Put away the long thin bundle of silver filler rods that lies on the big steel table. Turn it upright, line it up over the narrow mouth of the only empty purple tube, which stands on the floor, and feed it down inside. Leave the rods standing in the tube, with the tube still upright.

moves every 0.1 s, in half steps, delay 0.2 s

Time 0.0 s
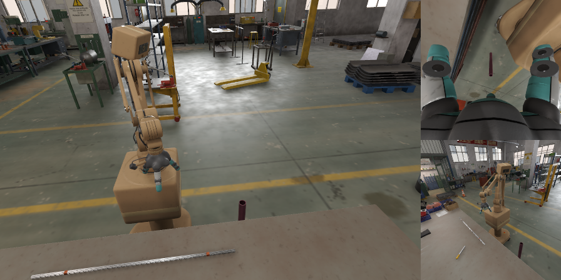C532 R441652428500600500490500600133t500420620i570540620m430540620e403566524

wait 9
R502500499
R507500493t500504500i497498500m503498500
R518500487t500507500i494496500m506496500
R533500474t500510500i491495500m509495500
R550502459t500511499i491495499m509495499
R569508444t500511499i491495499m509495499
R583512433t500511499i491495499m509495499
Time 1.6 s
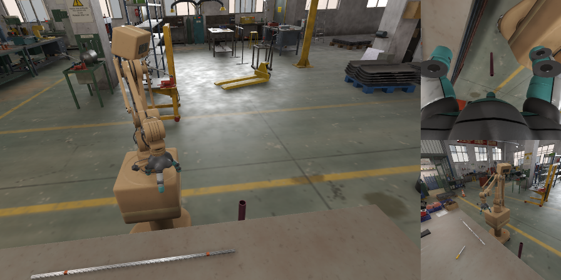C532 R446652424500600500490500600123t500428620i562536620m438536620e405565515

R590518429t500511500i491495500m509495500
R590522429t500511500i490494500m510494500
R588528430t500512500i489494500m511494500
R586532431t500512500i490494500m510494500
R586538431t500512497i490494498m510494498
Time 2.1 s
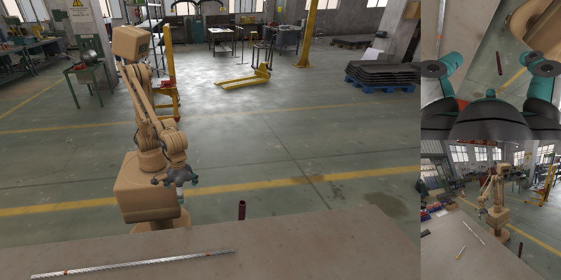C532 R469657406499600500490499599093t500444619i550529620m450529620e420567490

R585542432t500512494i490494495m510494495
R583546433t500511492i490494493m510494493
R580548435t500511492i490494491m510494491
R576548440t500511495i490494494m510494494
R568546447t500511497i490494496m510494496
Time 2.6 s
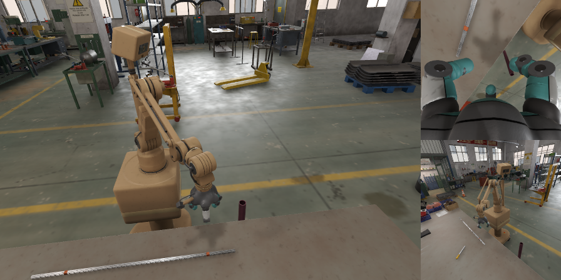C532 R492668388499600501490499600060t500461613i535520615m465520615e437578468

R553538457t500501499i498499499m502499499
R541530467t500506497i492495495m508495495
R527520478t500502500i498499499m502499499
R516512488t500502500i498499499m503499499
R506504494t500505497i494496496m506496496
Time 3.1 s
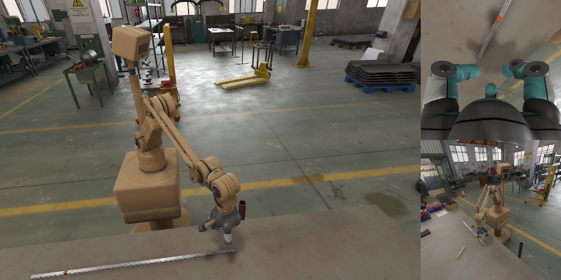C532 R508679375500600500490499600038t500471609i526515609m474515609e448591456

Rt500501500i499499501m501499501
R498500501t500503499i497498499m503498499
Rt500498502i502501503m498501503
Rt500501500i499499500m501499500
Rt500498502i501501502m499501502
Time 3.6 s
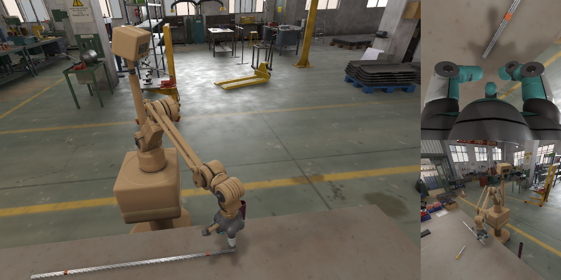C532 R509680374500600500490500600030t500475608i522513608m478513608e448592456

R500506500t500499501
R497516499
R497534499
R497556499
R497568499
R497566499
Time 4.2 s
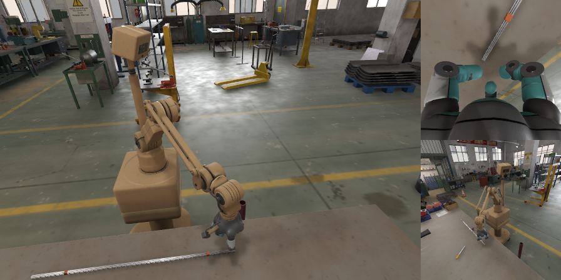C532 R509686374500600500490500600032t500473609i523513610m477513610e449594454

R497556499
R500544500
R500530500
R500518500
R498510501
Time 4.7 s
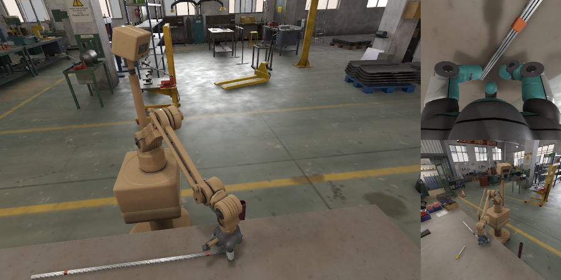C532 R508702374500600500490500600032t500473609i523513610m477513610e452600450

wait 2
Rt500499501
hold
Rt500502501i497498500m503498500
Rt500504501i496497500m505497500
hold
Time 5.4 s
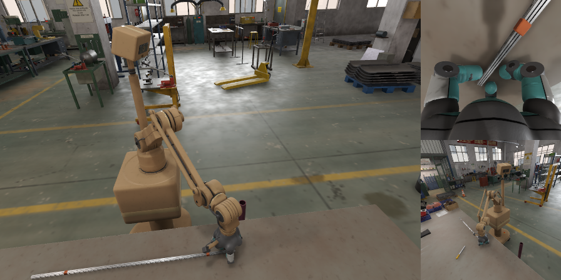C532 R508703374500600500490500600032t500474609i523513610m477513610e452600449

Rt500504501i495497502m505497502
Rt500499501i494497503m506497503
Ri494497502m506497502
Ri495497500m505497500
Ri496498499m504498499
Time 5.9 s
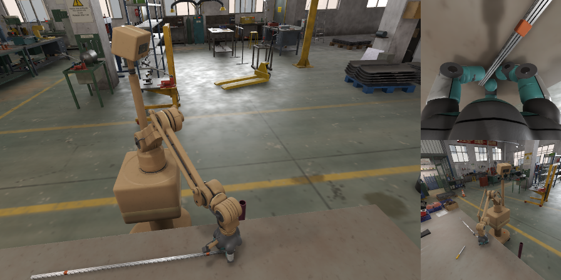C532 R508703374500600500490500600018t500477610i516509612m485509612e452600449

Ri497498499
Rm503498499
Ri497498499m503498499
hold
Ri501500501m503498498
Rm504498498
Ri499500499m501500499
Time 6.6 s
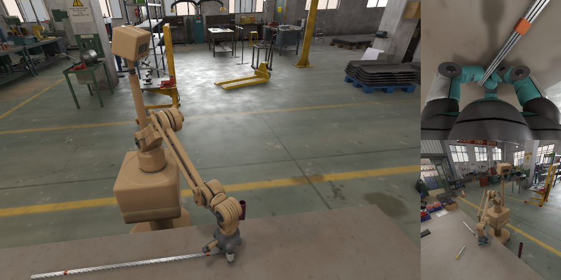C532 R508703374500600500490500600010t500477609i511506610m491505610e452600449

Rt500504497i493496494m506497494
Rt500508494i488493487m511494487
Rt500511491i486492483m514492482
hold
Ri487493484
Rt500510494
hold
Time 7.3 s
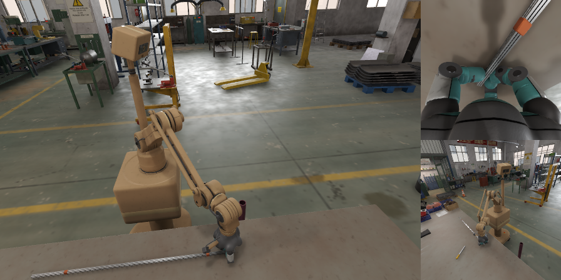C532 R508704374500600500490500600006t500478607i508505608m492505609e452601449

hold
R500492500499500498500t500510493
R500480500501500497500
R500460500501500494500
R498444501499500491500
R498424501500500488500
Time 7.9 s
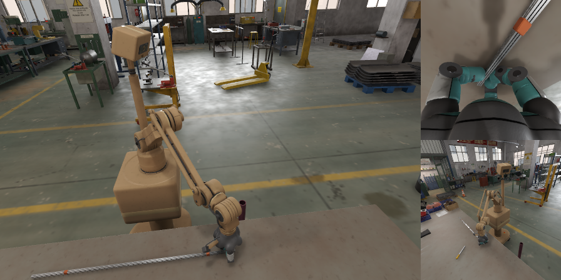C532 R508701374501600501490500600006t500479608i508505609m492505609e451598450

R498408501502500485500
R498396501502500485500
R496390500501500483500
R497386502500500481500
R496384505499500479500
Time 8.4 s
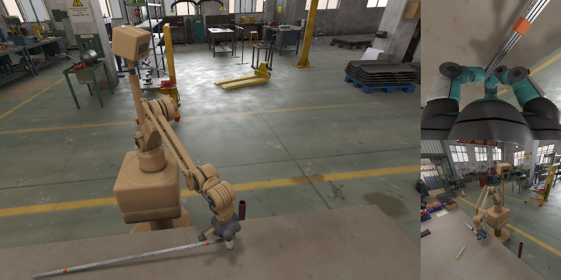C532 R508677374514599501490500600006t500479608i508505609m492505609e443587458

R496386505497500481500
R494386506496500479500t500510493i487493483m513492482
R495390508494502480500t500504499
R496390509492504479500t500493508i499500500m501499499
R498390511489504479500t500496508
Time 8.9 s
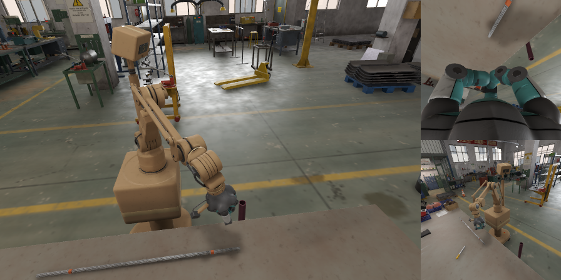C532 R507646375532595500490504599000t500488601i508504608m493504609e433577468

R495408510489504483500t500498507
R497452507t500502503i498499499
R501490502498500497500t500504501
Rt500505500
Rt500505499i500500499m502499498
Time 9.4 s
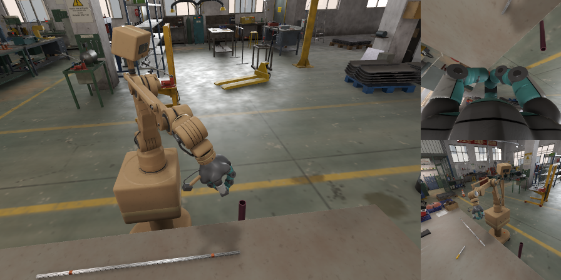C532 R506625378544590492494512599002t500485610i508505610m491505610e428572476

Rt500503499i502501500m500500499
R502506499501500502500t500497499i504502501m496502501
R503514498500500504500t500492501i506503503m494504503
R507532493503498508500t500490501i510506502m489506502
R512554490503498512500t500488500i511506500m490506499
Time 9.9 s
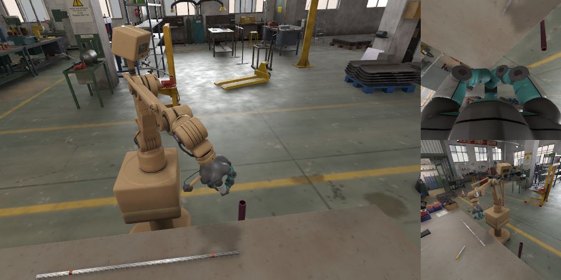C532 R507626377543590492494512599003t500488610i510506610m490506610e428572475

R515580486505498518500t500490499i511506499m490506498
R516602485506498525500i507504498
R516614485507500526500
R519618488505500527500
R514612491504500528500
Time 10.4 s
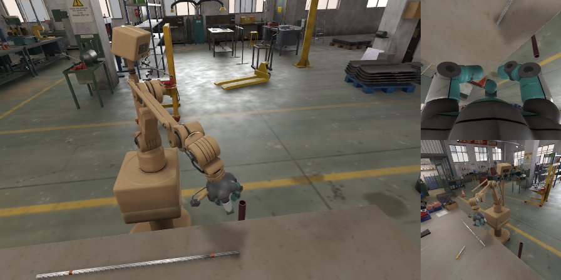C532 R510646374528596496491506599030t500474609i522513610m478513610e437580465

R508604495503500527500
R506588498502502522500
R504570500502502518500
R503548501501500513500
R501530502501500509500
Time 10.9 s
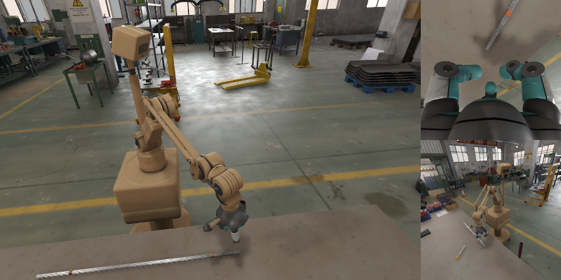C532 R513674372506600500491501600033t500473609i523513609m477513610e448592455

R498516501
hold
hold
hold
R501498502
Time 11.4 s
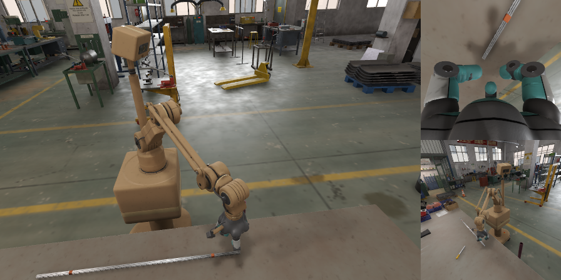C532 R513681372500600500491500600033t500473609i523513609m477514610e450594454

hold
R501498502
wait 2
R500500500
R500510500
R500526500
R500548500
R499564498
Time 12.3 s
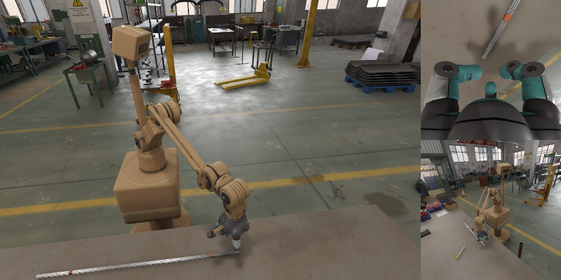C532 R513682373501600500491500600033t500473609i523513609m477514610e451595453

R499566498
R500560500
R500550500
R500540500
R498526501
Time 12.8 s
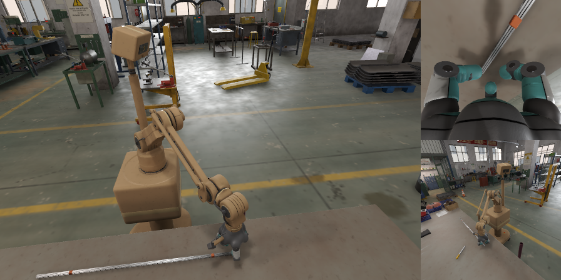C532 R513699372501600500491500600033t500473609i523513609m477514610e454602449

R498514501
R500506500
hold
Rt500499502
hold
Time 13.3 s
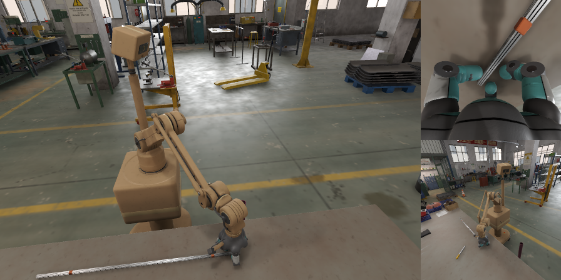C532 R513703372501600500491500600032t500474608i523513609m477513610e455603448

Rt500500502i499499501m501499500
Rt500503501i496498500m504498500
Rt500504501
Rt500504501i496497500m504497500
Rt500499501i495497502m505497502
Ri495497503m505497503
Ri495497502m506497502
Ri495497501m505497501
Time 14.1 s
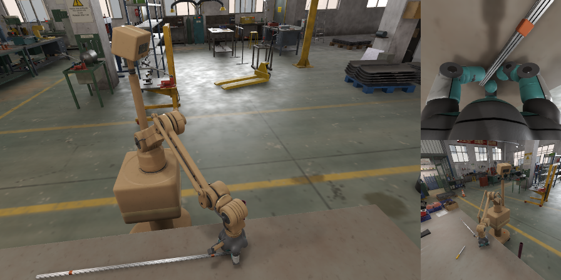C532 R513703373501600500491500600021t500477609i517510610m483510611e455603448

Rm504498500
Ri497498500
Rm502499500
Ri497498499m503498499
hold
Ri501500501m501499500
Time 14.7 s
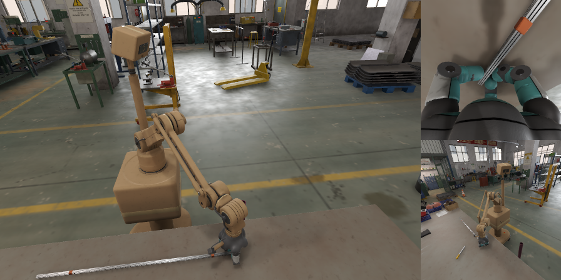C532 R513703373501600500491500600011t500476609i511506610m489506610e455603448

Rt500503498i496497496m504497496
Rt500508495i491494490m509495490
Rt500511492i487492484m513492484
Rm512493485
Rt500510493m513493484
hold
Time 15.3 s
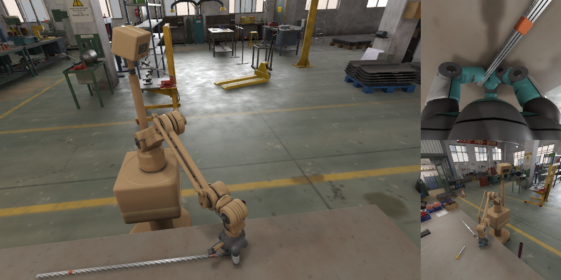C532 R513704372501600500491500600006t500478607i508505608m492505608e455604448

hold
R500490500
R500478500501500497500
R498460501501500494500
R498442501500500493500i488493485m512493483
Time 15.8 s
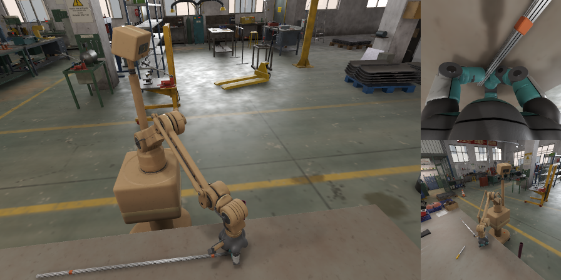C532 R513702372501600500491500600006t500479607i508505608m492505609e454603449

R498422501500500488500
R498404501499500484500
R496390500501500483500
R496382500503500482500
R497382502502500480500
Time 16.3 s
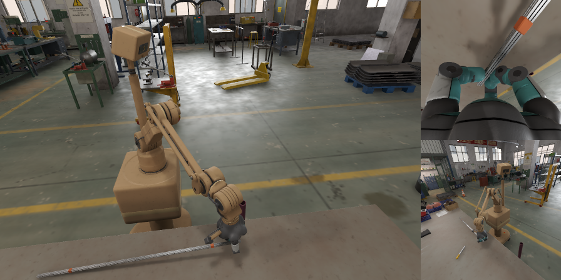C532 R513680372513599501491500600006t500479607i508505608m492505609e447591455

R496382505499500479500
R495382508496500479500t500510494m513492482
R495382508494502480500
R494382509492502479500
R496384512492502479500
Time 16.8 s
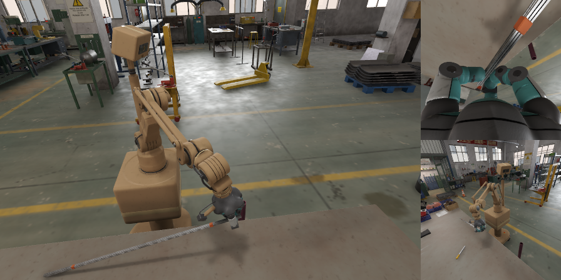C532 R512647374531595500492503600006t500479608i508505609m492505609e437580464

R495384515489504479500t500510492i488493484m512493483
R495384515487506480500
R492384517484506482500
R492384517482508483500
R493386519482512483500
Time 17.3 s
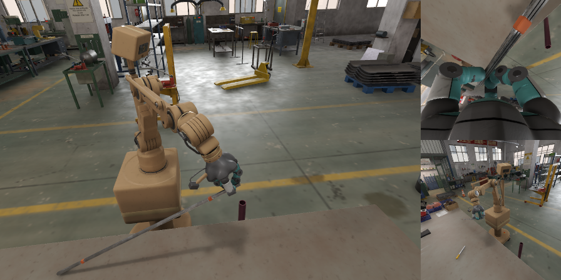C532 R511616377547587488497515599006t500479608i508505609m492505609e428572477

R494388520482514483500
R493388523480516484500
R492388524480518484500
R492390524480522484500
R492394524481526481500
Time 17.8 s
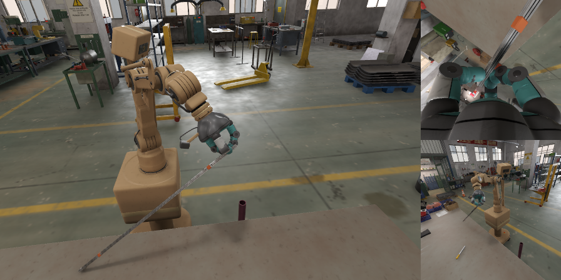C532 R509585383557575467514531594006t500479608i508505609m492505609e421567490

R492398524481528481500
R492400524484530482500
R492404521485532481500
R492412521487534480500
R491420520490534480500
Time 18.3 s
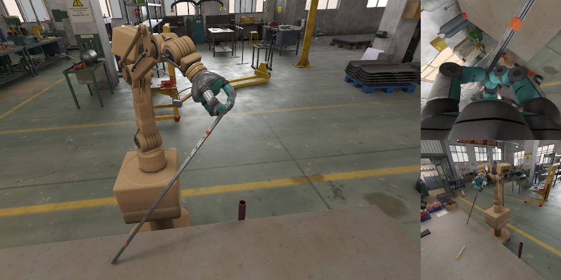C532 R507557389555559441544540581005t500479607i508505609m492504609e416565499

R492426517493532481500
R491434513496532479500
R491442513498532478500
R490450511498532478500
R491456508498530478500
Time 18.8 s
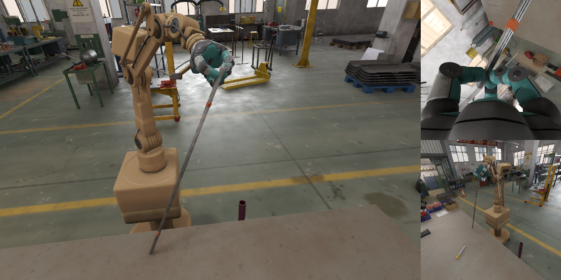C532 R504538393544545423573532561005t500479607i508505609m492504609e416565500

R492462505499528477500
R489466502501526476500
R490472499501526476500
R492474498501524476500
R492472498498520478500
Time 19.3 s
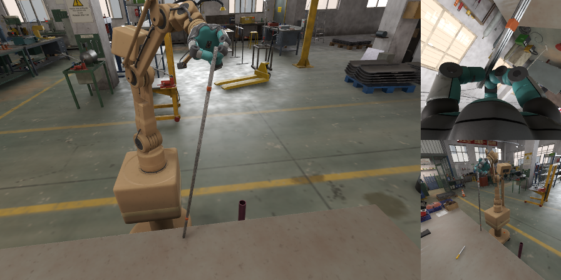C532 R502528394532537413591514539005t500479607i508505609m492504609e419565499

R492470498497516481500
R493470500497510488500
R496474500498504494500
R498484501
hold
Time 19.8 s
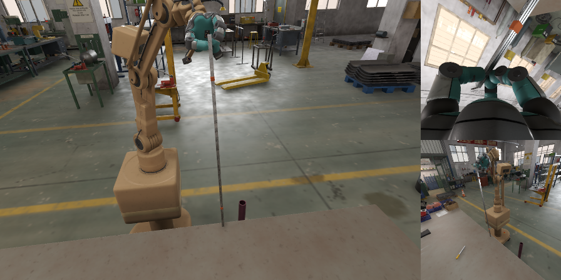C532 R500521394526531409596499528005t500479608i508505609m492504609e424566495

hold
hold
hold
R498498501
hold
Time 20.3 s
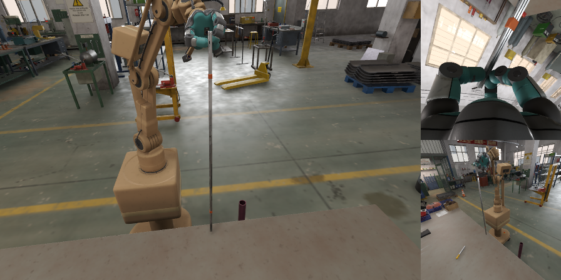C532 R500520394526531409596500528005t500479608i508505608m492504609e424566495

hold
R499500503
R502500506
R506498513498502501500
R511496521
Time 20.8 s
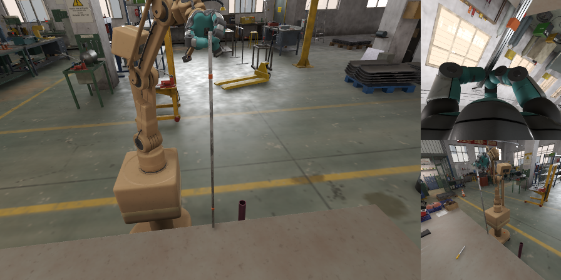C532 R500520394526531409596500528005t500479608i508505608m492504609e424566496

R517498530
R520498539
R524498553500502500500
R530498566500504500500
R534504580
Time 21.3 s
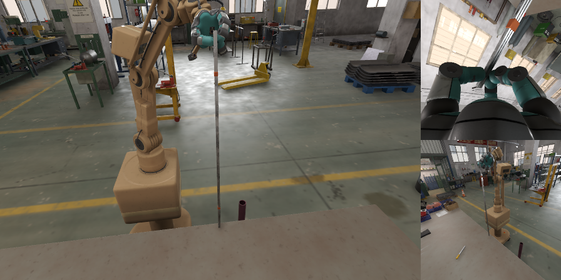C532 R505520403525530408597500526005t500479608i508505608m492504609e423566498

R535514589500504500500
R537528600
R539542606501504502500
R537560611501504502500
R535576615500504500500
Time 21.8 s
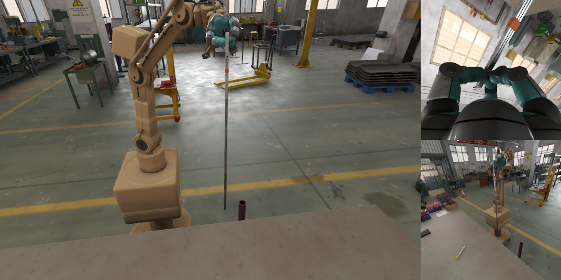C532 R515527428521530407597500522005t500479608i508505608m492504609e418565505

R534582618500504500500
R536582617501504502500t500509494m512493484
R540582615
R540582615501504502500
R542582611
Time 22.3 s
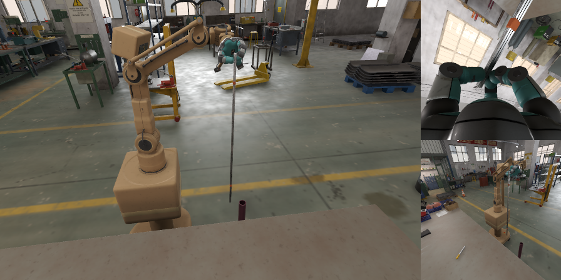C532 R525548460518529406598500519005t500479608i508505608m492504609e412564508

R546582606503504501500
R548582598
R547580589501502502500
R545582578
R541582569
